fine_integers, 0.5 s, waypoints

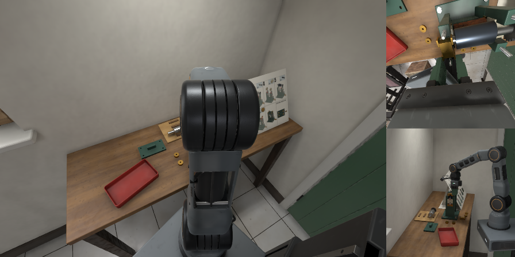R 320 -254 965, -1 0 -100, -31 -95 0, 24. Base. Head -45 46. Camera -3 109 1443, 49 -49 -72, -71 -70 0
31972,-25351,96490,30993,-4921,-106,2379,0,0,0,-7897,8005

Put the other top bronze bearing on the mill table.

28225,-28029,102603,31001,-4918,-51,0,-5,0,-1,-7892,8005
